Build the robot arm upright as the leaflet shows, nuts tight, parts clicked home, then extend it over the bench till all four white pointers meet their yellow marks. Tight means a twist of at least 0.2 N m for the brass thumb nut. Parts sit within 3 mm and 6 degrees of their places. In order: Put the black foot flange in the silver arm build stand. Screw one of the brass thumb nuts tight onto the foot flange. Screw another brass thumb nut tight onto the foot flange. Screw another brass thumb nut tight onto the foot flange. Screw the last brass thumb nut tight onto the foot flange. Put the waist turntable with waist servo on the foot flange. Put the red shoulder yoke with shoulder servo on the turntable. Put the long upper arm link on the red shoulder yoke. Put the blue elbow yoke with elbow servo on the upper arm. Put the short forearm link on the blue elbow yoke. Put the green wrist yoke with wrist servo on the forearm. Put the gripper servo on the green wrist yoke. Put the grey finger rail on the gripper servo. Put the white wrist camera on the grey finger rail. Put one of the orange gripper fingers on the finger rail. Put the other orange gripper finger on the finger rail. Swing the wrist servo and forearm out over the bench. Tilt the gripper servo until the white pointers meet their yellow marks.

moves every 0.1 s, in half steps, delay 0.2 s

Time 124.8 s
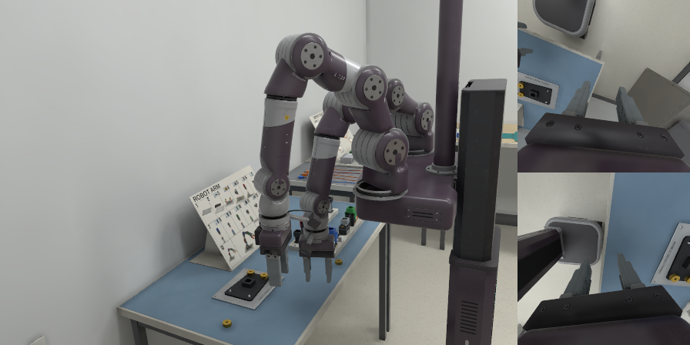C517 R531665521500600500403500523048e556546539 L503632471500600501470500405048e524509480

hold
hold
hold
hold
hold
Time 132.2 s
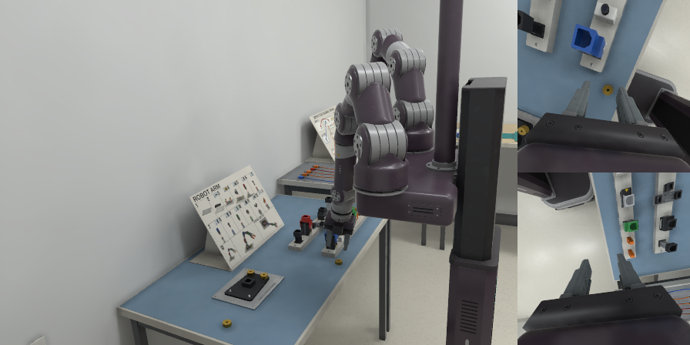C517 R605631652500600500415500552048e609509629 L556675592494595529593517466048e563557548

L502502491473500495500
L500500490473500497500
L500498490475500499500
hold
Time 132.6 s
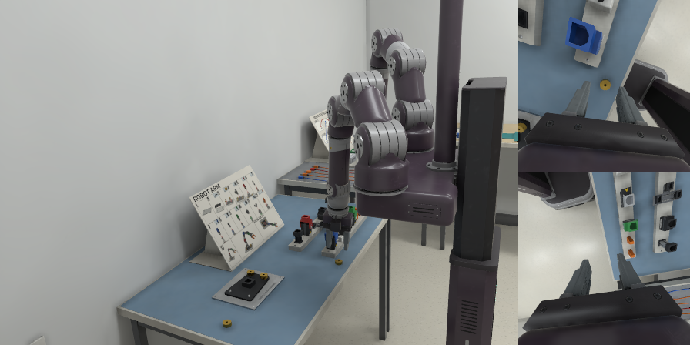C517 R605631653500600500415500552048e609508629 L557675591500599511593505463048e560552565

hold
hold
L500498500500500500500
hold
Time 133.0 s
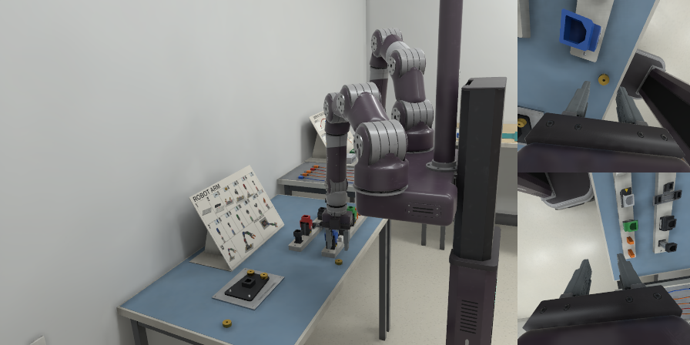C517 R605631652500600500415500552048e609508628 L557675589500600500593500463048e559551572

hold
hold
Re502506489 L502512498
L501530496
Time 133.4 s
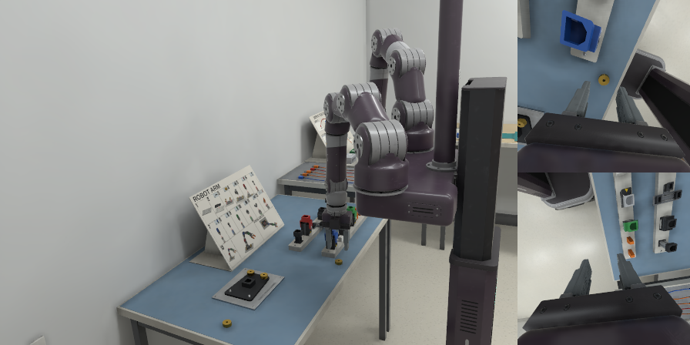C517 R605631652500600500415500552048e609508628 L557675590500600500593500463048e559551572

L501548494
L501556496
L502552498
L500538498
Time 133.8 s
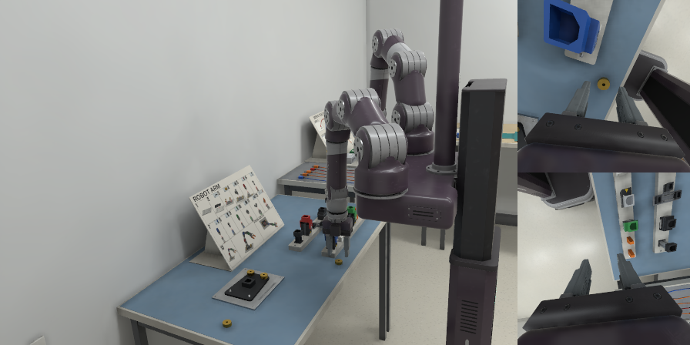C517 R605631652500600500415500552048e609509627 L557683589500600500593500463048e559557572

L500520498
hold
hold
hold
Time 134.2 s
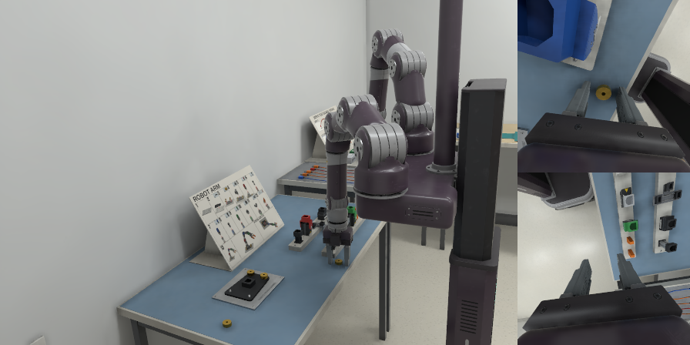C517 R605631652500600500415500552048e609509627 L557690589500600500593500463048e559566573

hold
L500498498500500500460
L500498498500500500460
L502498498500500500476
hold
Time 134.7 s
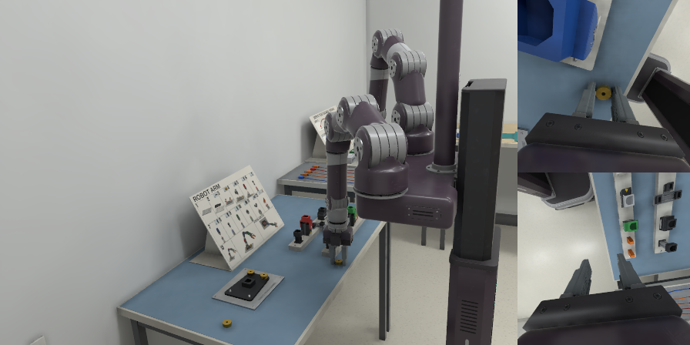C517 R605631652500600500415500552048e609509627 L557690589500600500593500463031e559566573

hold
hold
L500486498
L498474498
L488470492500494500500
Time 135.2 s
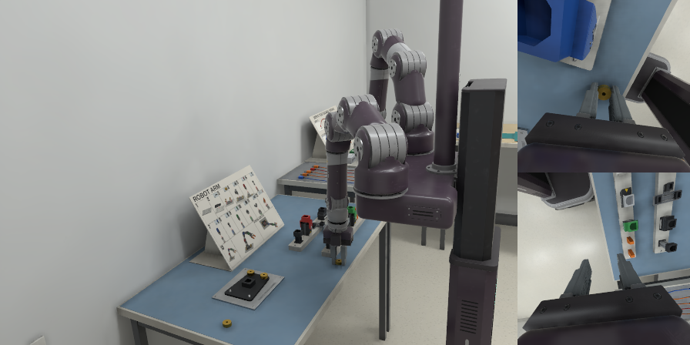C517 R605631652500600500415500552048e609509627 L557690589500600500593500463023e559566573

L477472484500486500500
L456474472500476500500
L435478460500468500500
L423482452500466500500
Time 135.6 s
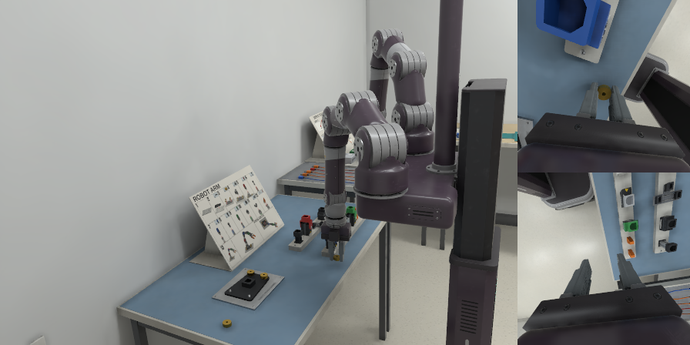C517 R605631652500600500415500552048e609509627 L554685588500600500594500467023e557560572

L419484450498464500500
L421488450498462500500
L421490448500462500500
L419490449500462500500
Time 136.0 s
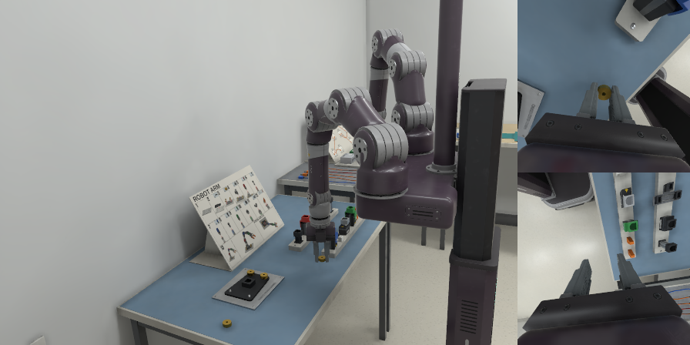C517 R605631652500600500415500552048e609509627 L539681579500600500600500491023e543556567

L419490450500462500500
L419492449500464500500
L419494449500464502500
L421496448500462502500
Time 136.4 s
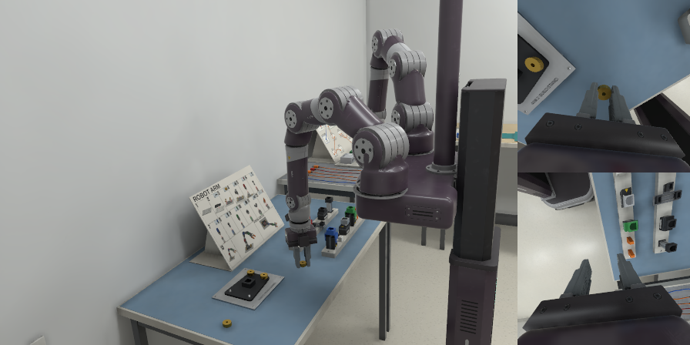C517 R605631652500600500415500552048e609509627 L521679569501600500598499519023e528554558

L421496448498462502500
L418498447498462500500
L417498449500462500500
L415500449500462502500
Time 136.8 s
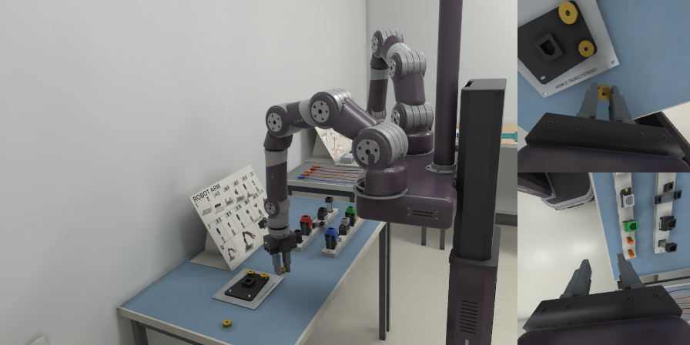C517 R605631652500600500415500552048e609509627 L506678560501600501591499542023e515553548

L419504450498464502500
L428508455498468500500
L442512464498474500500
L465518478498482502500
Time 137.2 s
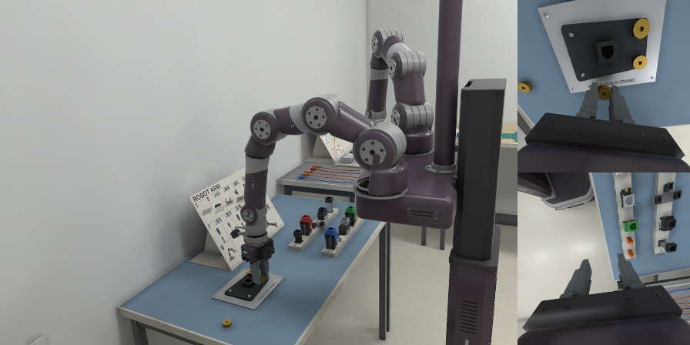C517 R605631652500600500415500552048e609509627 L486678548501600501573499568023e505555536

L486520491
L499514496500498502500
hold
hold
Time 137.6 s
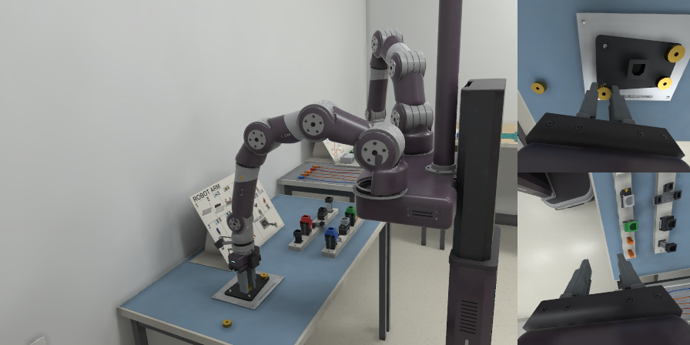C517 R605631652500600500415500552048e609509627 L478682543501600500564500577023e501561532

hold
hold
L500498500
hold
hold
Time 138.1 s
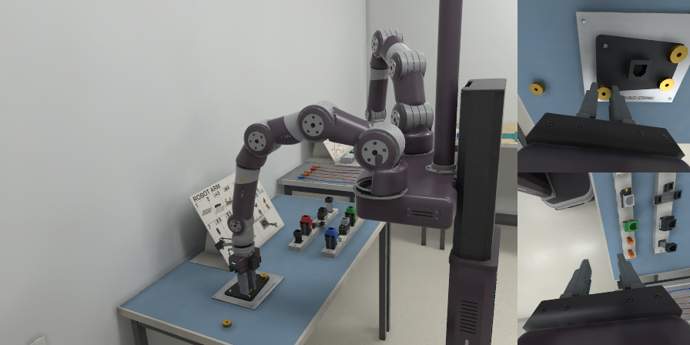C517 R605631652500600500415500552048e609509627 L478683543500600500564500577023e501561532

hold
L502500500
L502504502
L500506502
L500508500
L500508498
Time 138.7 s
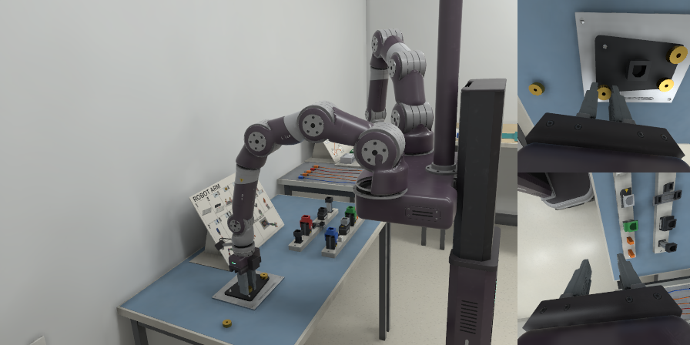C517 R605631652500600500415500552048e609509627 L478683543500600500564500577023e501562532

L502508498
L502508500
L502508500
hold
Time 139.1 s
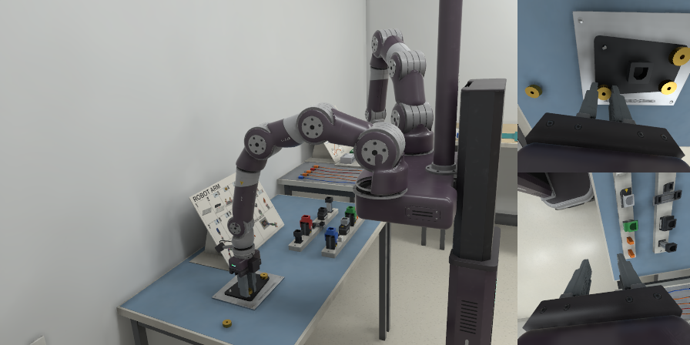C517 R605631652500600500415500552048e609509627 L478685543500600500564500577023e501564532

hold
hold
L502504498500546500500
L502504500502592500500
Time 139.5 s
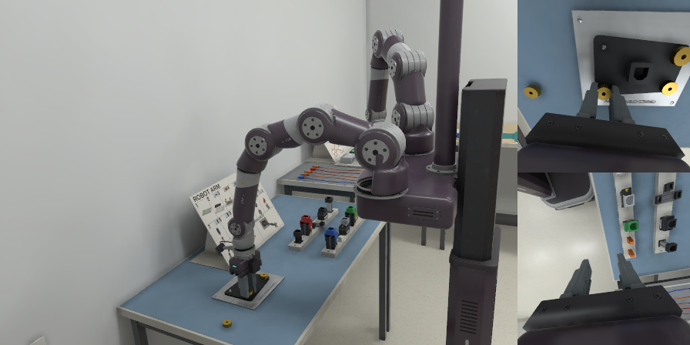C517 R605631652500600500415500552048e609509627 L478686544500600500564500577023e501564532

L502504500502612500500
L502504498502614500500
L504504497500612500500
L504504497500612500500
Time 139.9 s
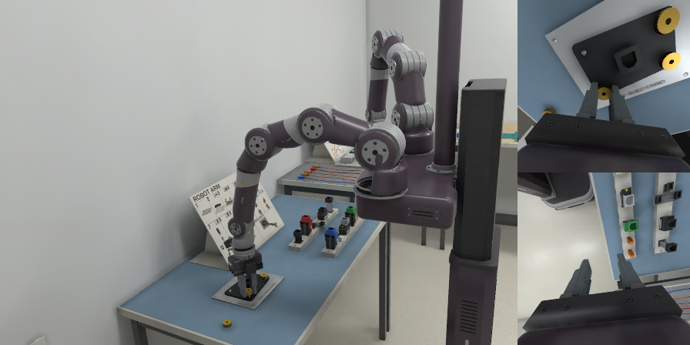C517 R605631652500600500415500552048e609509627 L478686544500600500594500534023e501564532

L504504497500614498500
L504504497502612498500
L502504498502614500500
L501504496500612500500
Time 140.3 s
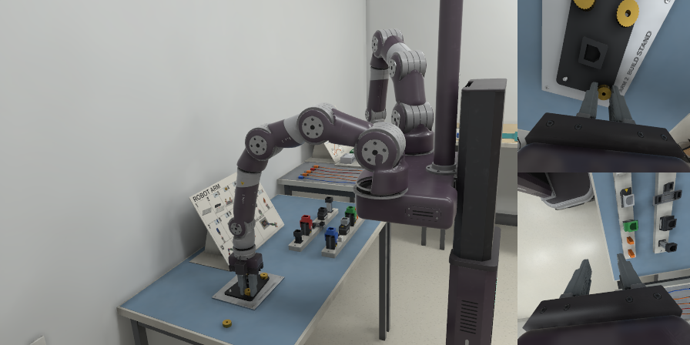C517 R605631652500600500415500552048e609509627 L478686544500600500589500454023e501564532

L503504495500612500500
L503504495500612498500
L501504496500614498500
L502504498502612500500
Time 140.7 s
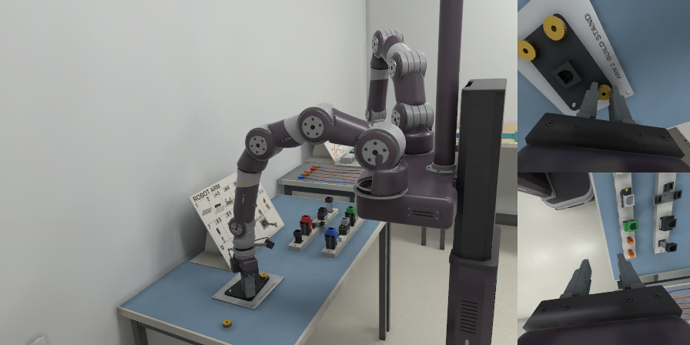C517 R605631652500600500415500552048e609509627 L478686544499600500525500403023e501564532

L502504498502614500500
L501504496500614500500
L499504496500614500500
L500504498500612500500
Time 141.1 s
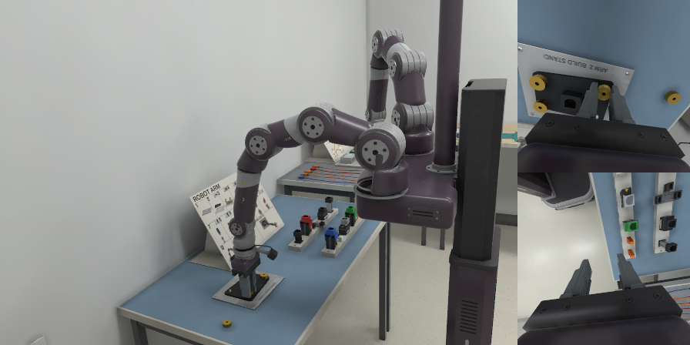C517 R605631652500600500415500552048e609509627 L478686544500600500445500416023e501564532

L502500498500612500500
L500500498500612500500
L500500498500612498500
L500500498500612498500
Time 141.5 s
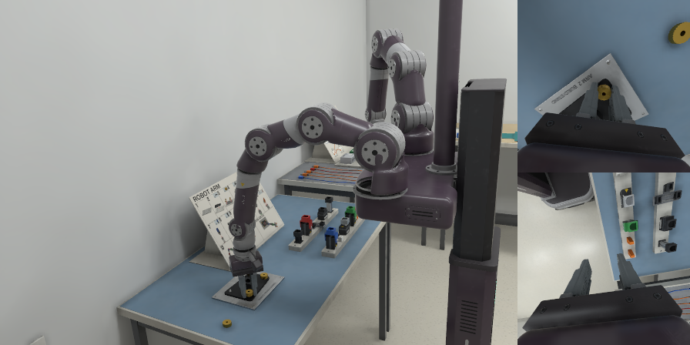C517 R605631652500600500415500552048e609509627 L478686543500600500401500485023e501565532

L500500498502612500500
L498500498502612500500
L498498498500612500500
L498496498500614500500
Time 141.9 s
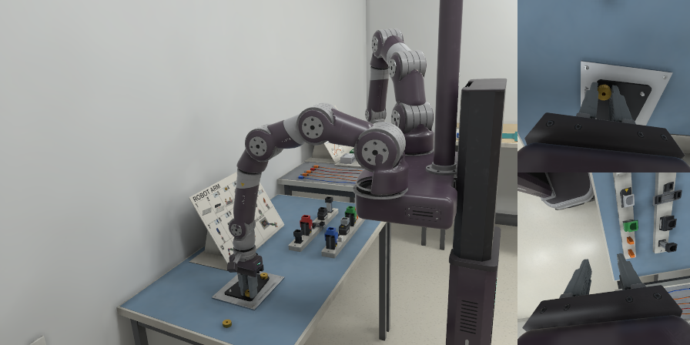C517 R605631652500600500415500552048e609509627 L478686543500600500416500555023e501565532

L498494500502612500500
L496492501502604500500
L496492501500566500500
L496492501500524502500
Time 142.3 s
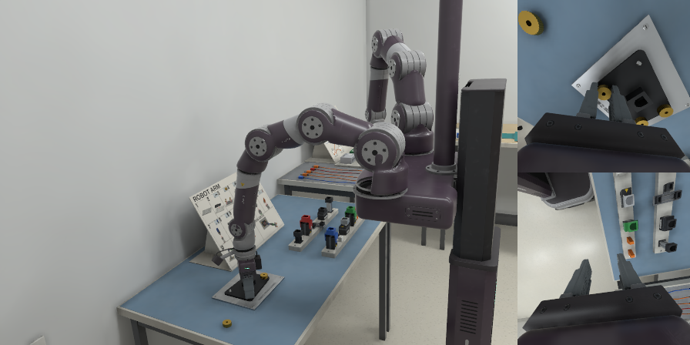C517 R605631652500600500415500552048e609509627 L478686543500600500495500600023e501565532

hold
hold
L498492500500452502513
L498492500500406502500
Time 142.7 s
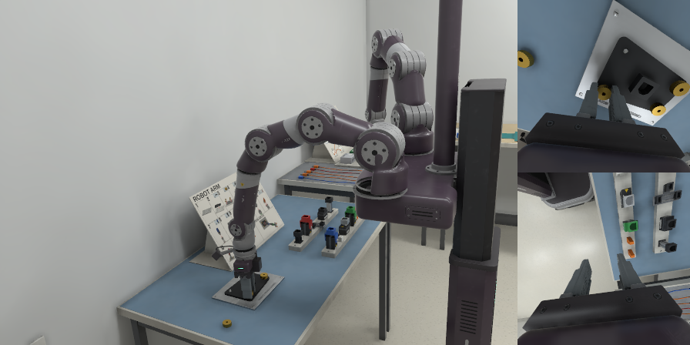C517 R605631652500600500415500552048e609509627 L478686543500600500525500597023e501565532

L502496500500388500500
L502500500500386500500
L502500498500388500500
L502500498498388500500
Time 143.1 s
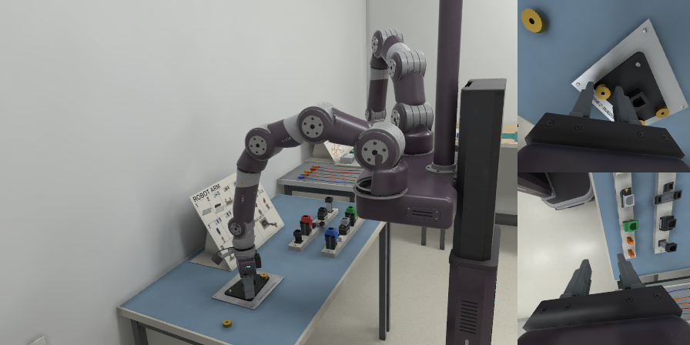C517 R605631652500600500415500552048e609509627 L478685543500600500481500598036e501564532

L502500498498386500500
L502498500500388500500
L502498498500388500500
L500500498498388500500
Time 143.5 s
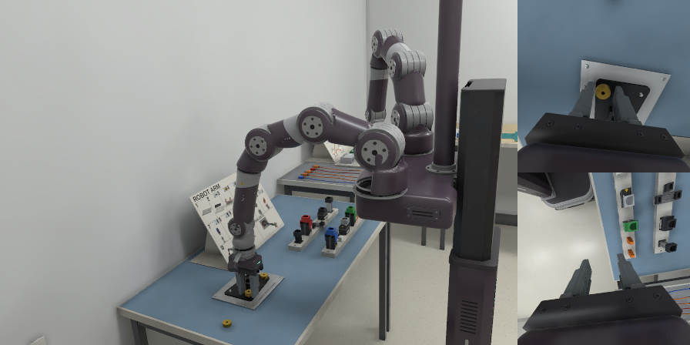C517 R605631652500600500415500552048e609509627 L478686543500600500409500542036e501564532

L500500498498386500500
L502498500500388500500
L502498500500388500500
L502500498500388500500
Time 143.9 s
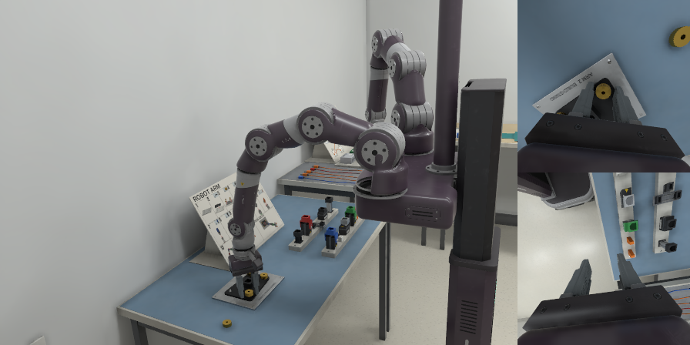C517 R605631652500600500415500552048e609509627 L478686543500600500408500460036e501565532

L500500498500386500500
L500498498498388500500
L502498500498388500500
L502500500500388502500
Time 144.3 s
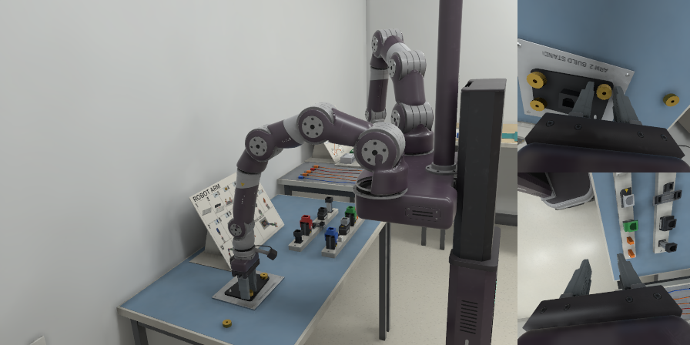C517 R605631652500600500415500552048e609509627 L478686543500600500468500405036e501565532

L502500498500388502500
L502498498500386500500
L500498498500386500500
L500498498500388500500
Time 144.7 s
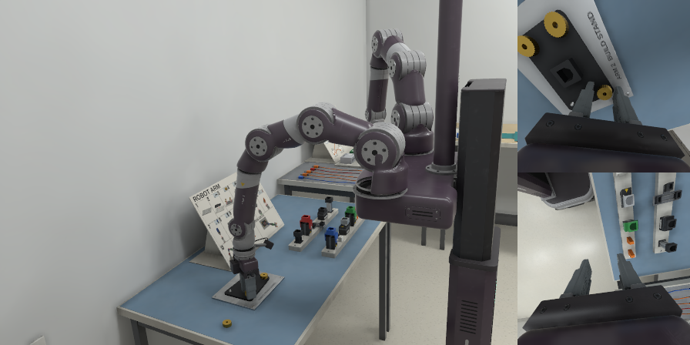C517 R605631652500600500415500552048e609509627 L478686543500600500548500412036e501565532

L502500500498388500500
L502500500498386500500
L500498500500388502500
L500498498500386502500
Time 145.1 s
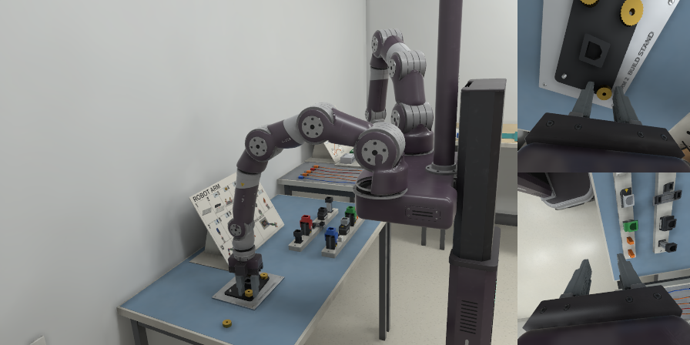C517 R605631652500600500415500552048e609509627 L478686543501600500597499478036e501565532

L502498498500386500500
L502500498498394500500
L500500498498436500500
L500498500500476500500
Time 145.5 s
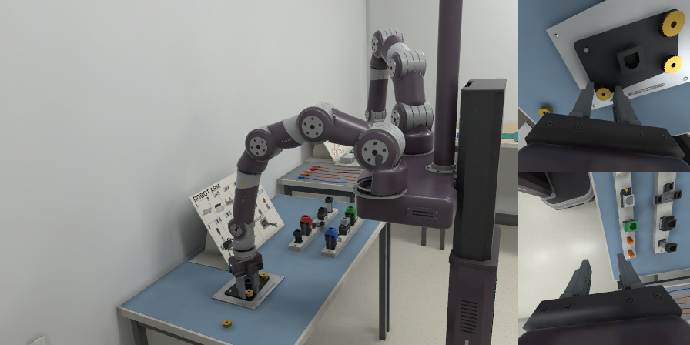C517 R605631652500600500415500552048e609509627 L478686543500600500581499558036e501565532

hold
hold
L502500498500546502471
L502500498500594500500
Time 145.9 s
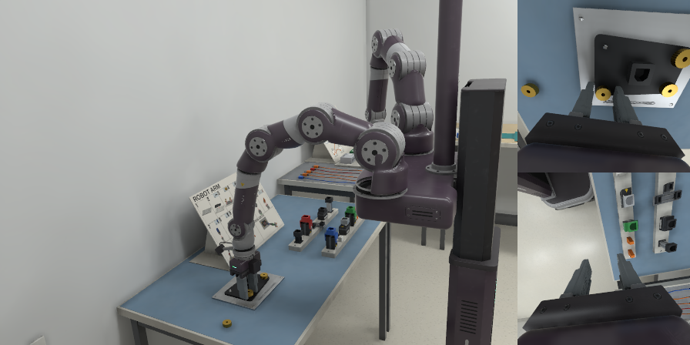C517 R605631652500600500415500552048e609509627 L478686544501600500561500579036e501565532

L502498498502612500500
L500498500502612500500
L500498500502612500500
L500498500502614500500
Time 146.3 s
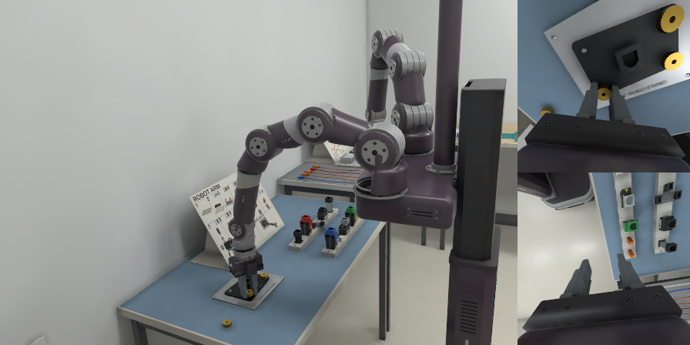C517 R605631652500600500415500552048e609509627 L478686543500600500593500536024e501565532

L500498500500612500500
L500498500500614500500
L500498500502612498500
L498498500502614498500
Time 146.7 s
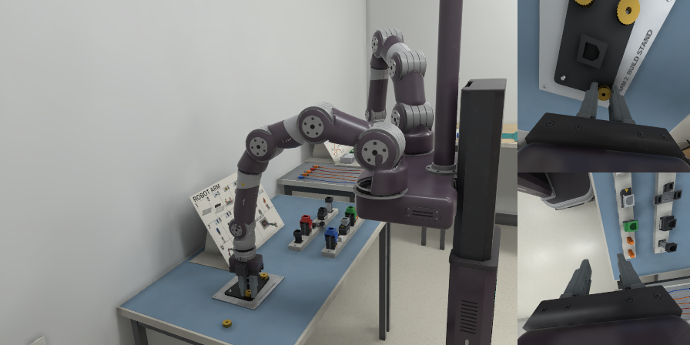C517 R605631652500600500415500552048e609509627 L478686543500600500589500455023e502565532

L498498500500614500500
L498498500500612500500
L498498500502614500500
L498498500502614500500
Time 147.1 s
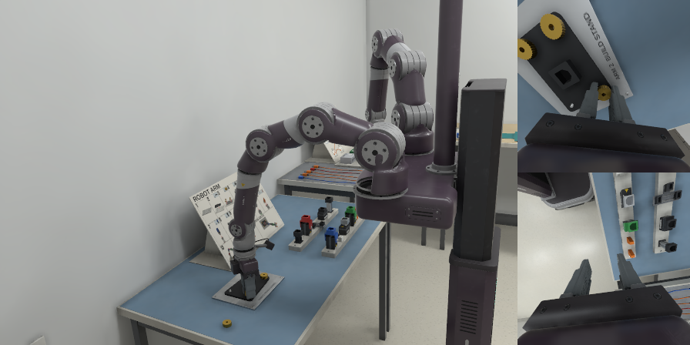C517 R605631652500600500415500552048e609509627 L478686543500600500536500407023e502565532

L498498500502612500500
L498498500502612500500
L498498502502612500500
L498498502502612500500
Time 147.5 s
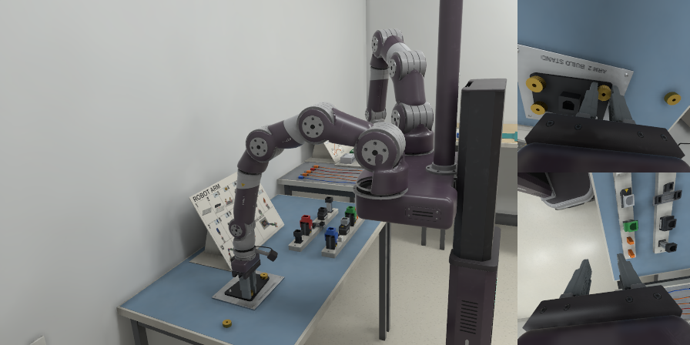C517 R605631652500600500415500552048e609509627 L478686543500600500445500416023e502565532

L498498502502612500500
L498498502502614500500
L498498502502614500500
L500498502502612500500
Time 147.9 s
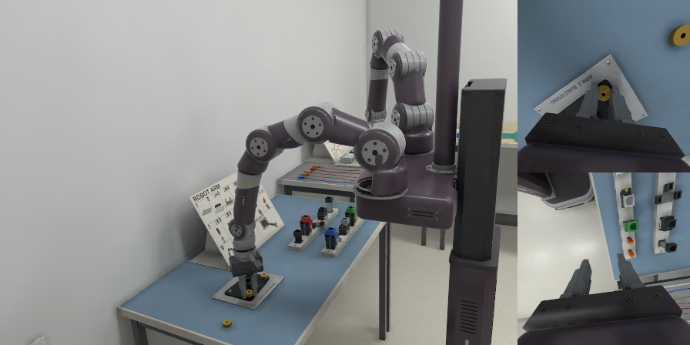C517 R605631652500600500415500552048e609509627 L478687543500600500401500484023e502565532

L500498502502612498500
L500498502502612498500
L500498502502612500500
L500498502502614500500
